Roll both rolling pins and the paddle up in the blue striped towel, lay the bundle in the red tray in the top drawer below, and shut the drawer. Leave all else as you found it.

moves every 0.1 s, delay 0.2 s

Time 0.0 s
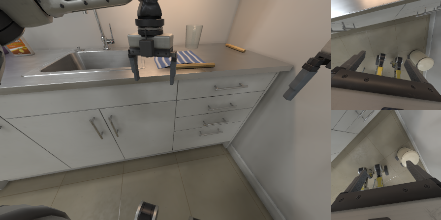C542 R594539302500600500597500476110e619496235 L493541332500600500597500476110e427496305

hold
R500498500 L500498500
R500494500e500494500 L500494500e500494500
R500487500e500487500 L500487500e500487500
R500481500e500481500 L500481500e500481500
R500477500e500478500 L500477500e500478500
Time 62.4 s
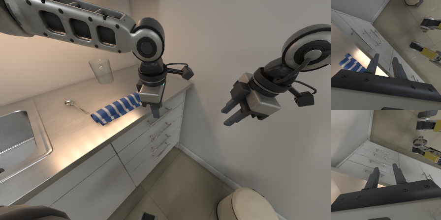C542 R550561310479596521485518403038e615502251 L495562319503598518484518403038e423493302

hold
hold
hold
R498502502501499500500 L498501502500499500503
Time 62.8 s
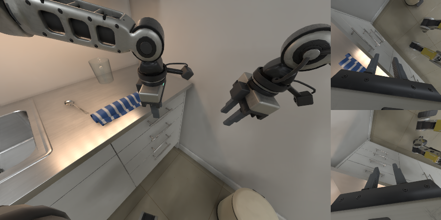C542 R550561310479596521485518403038e615502251 L495562319503598518484518403038e423493302

R489512511507496501500 L487502509499493500500
R480522520513493501500 L476505518497486499504
R474527525515491502500 L470506522497483499500
R473527526516490502500 L469506523497483499503
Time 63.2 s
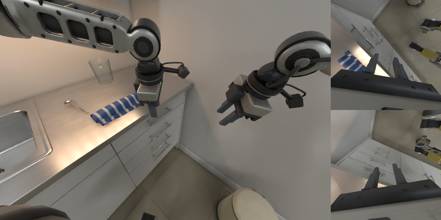C542 R547565313478594526488524404038e614503253 L492562321502599517491517402045e421494301

R474528525516490502500 L470506522497483499500e482508494
R474527525516490502500 L470506523497483499504e484507494
R474527525516490502500 L470505523498483499500e485508494
R474527525517490502500 L470506522497483499504e486509495
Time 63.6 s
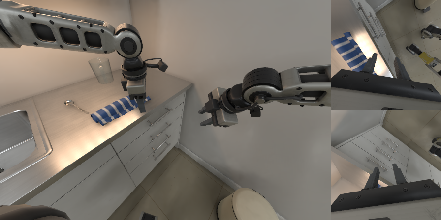C542 R535577324470585543501545411038e610508261 L479565331500599512517512402052e413499299

R474527524517491502500 L470506522497483499500e489508496
R474526524516491502500 L470506522497483499503
R474526525516490502500 L470506522497483499500
R474526525517490502500 L470506522497483500503
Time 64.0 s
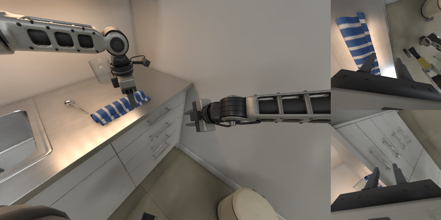C542 R523589336460571558513567427038e604524272 L464568342499600507544507410059e406503297

R474527524517491502500 L471506522498483500500
R474526524517491502500e484562499 L471505522498483499504e495512501
R473525524517490502500e482570491 L470506522497483499500
R475526524516490502500e475574484 L472506521497484499500
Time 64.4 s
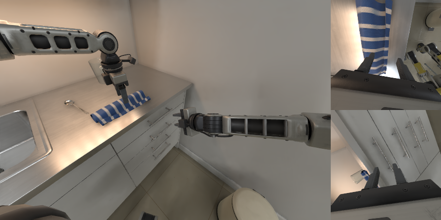C542 R511601346449554567520583448038e598546275 L451570351499600503565502424066e403508297

R476527524516491502500e467566483 L483503513499490500500
R478526522516492502500e464548488 L494501505500496500500
R487516513510495501500e475526494
R497506505504499500500e491510497
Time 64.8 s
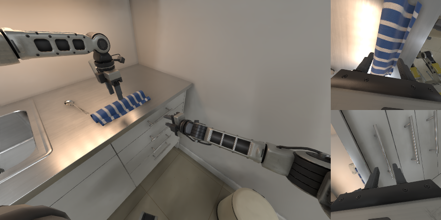C542 R500612356437537569523593471038e585572270 L443572357500600500577500436066e403510298

hold
hold
hold
hold
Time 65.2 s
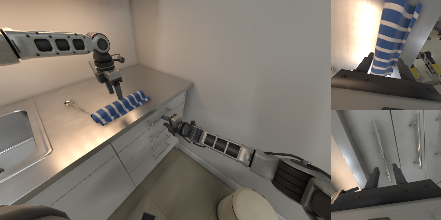C542 R499613357437534569523594475038e582574269 L444572357500600500577500436066e403510298

hold
R500500501
hold
R500500501
hold
R500500500
hold
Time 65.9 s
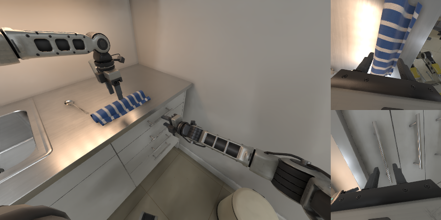C542 R499613357437534570523594475038e582574269 L444572357500600500577500436066e403510298

R497502503 L500509500
R492504509 L500524500
R487506513 L499531500
R486507514 L500524500
R486507514 L500513500
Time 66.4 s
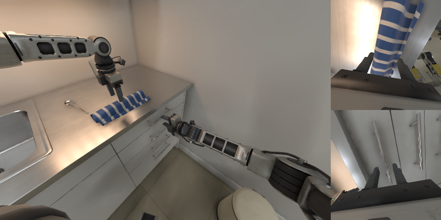C542 R497614360437534569523594475038e577574272 L444579357500600500577500436066e403513299

R486508514 L500505500
R489506511
R495502506
hold
